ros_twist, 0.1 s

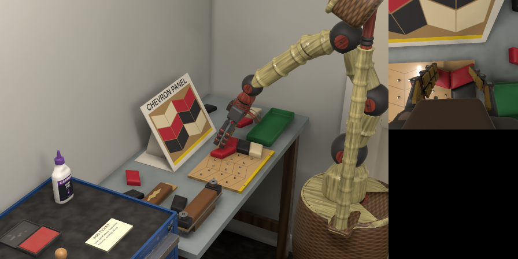R 528 12 60, 39 1 -92, 6 -100 1, 86. Camera -488 1853 1268, 47 -74 -49, -85 -53 0

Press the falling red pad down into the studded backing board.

twist: {linear: {x: 0.036, y: -0.079, z: 0.044}, angular: {x: 0.00, y: 0.00, z: 0.01}}
gripper: {position: 0.102}
